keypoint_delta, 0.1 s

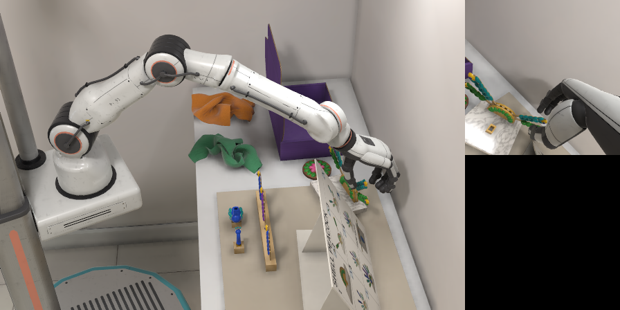R 324 1298 1422, 2 100 -1, 96 -2 27, 40, tips 30 37 177, 30 94 178, 6 102 178, -17 103 172, -39 106 155. Base. Camera 1440, -2 64 77, 100 3 0

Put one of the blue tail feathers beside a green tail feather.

R499473498495501499504501501t500499500i500500500l500500500 B500500500
